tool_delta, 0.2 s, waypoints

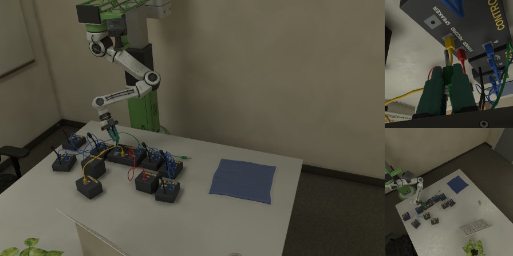R -481 1156 1833, 40 82 -40, 71 0 70, 14. Base. Camera 1314, -2 51 86, 100 3 0

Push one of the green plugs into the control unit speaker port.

R529488523507493509486 B500500500
